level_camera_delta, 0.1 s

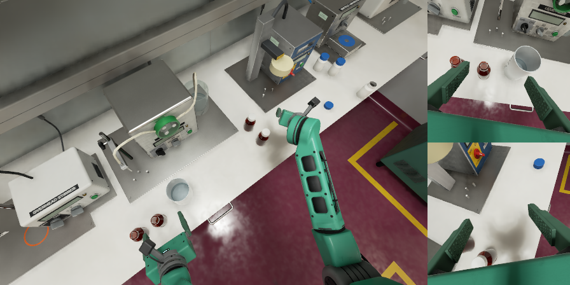R 311 659 394, 25 72 65, 93 1 -37, 104. L -148 629 -7, -37 72 59, 84 0 54, 104. Base. Camera 822, 0 92 39, 100 0 0

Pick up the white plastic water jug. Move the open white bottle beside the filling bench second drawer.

R500500500 L500500500 B509446500
